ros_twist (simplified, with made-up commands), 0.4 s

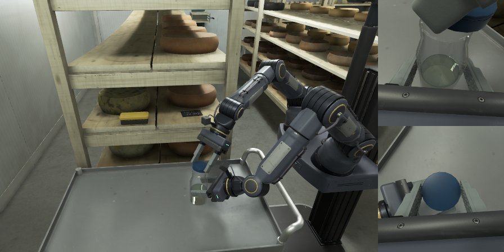R 642 238 1019, 52 36 -77, 58 -82 0, 58. L 646 240 918, 74 -52 -43, -58 -82 0, 68. Camera 752 930 1569, -9 -87 -49, -100 10 0

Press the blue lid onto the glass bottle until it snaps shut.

right_twist: {linear: {x: 0.002, y: -0.006, z: -0.032}, angular: {x: 0.06, y: -0.08, z: 0.00}}
right_gripper: {position: 0.048}
left_twist: {linear: {x: 0.000, y: 0.000, z: 0.000}, angular: {x: 0.00, y: 0.00, z: 0.00}}
left_gripper: {position: 0.058}
